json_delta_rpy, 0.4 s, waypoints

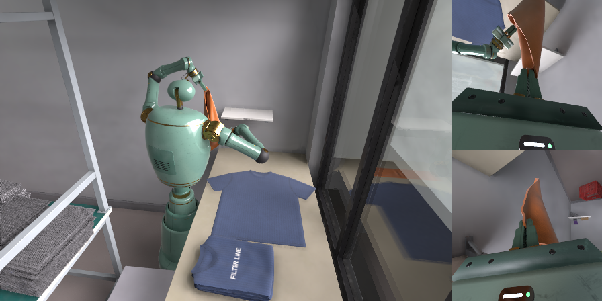R 399 -120 1045, 24 83 -51, -97 17 -19, 3. L 359 5 1391, 39 -41 -83, 82 56 11, 3. Base. Camera -1191 -948 1877, 79 40 -47, 46 -89 1

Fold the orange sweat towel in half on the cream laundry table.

{"right": {"position": {"x": 25.4, "y": -68.6, "z": 11.4}, "rotation": {"roll": -10.4, "pitch": -3.2, "yaw": 2.2}, "grip": 0.00}, "left": {"position": {"x": -0.4, "y": -20.4, "z": -27.0}, "rotation": {"roll": 5.2, "pitch": 0.0, "yaw": -0.5}, "grip": 0.00}, "base": {"forward": -0.1, "left": -0.1, "turn_left": 0.0}}
